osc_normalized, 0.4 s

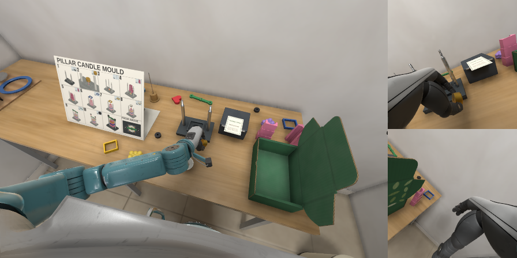R 429 -488 249, 0 0 -100, 100 0 0, 96, tips 15 -12 123, 21 106 124, 4 106 125. L 450 52 66, 30 -29 -91, -95 -14 -27, 14, tips 15 -27 124, 15 -66 125, 7 -45 63. Base. Head 12 54. Camera 114 16 617, 58 13 -81, 22 -98 0

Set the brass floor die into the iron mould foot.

[0.000, 0.000, 0.000, 0.000, 0.000, 0.000, -1.00, 0.000, 0.000, 0.000, 0.000, 0.000, 0.000, 0.000, 0.000, 0.000, -0.013, -0.059, -0.007, 0.443, 0.049, -0.101, 1.00, 0.000, 0.000, 0.000, 0.000, 0.000, 0.000, 0.000, 0.000, 0.000, 0.000, 0.000, 0.000, 0.000, 0.000]
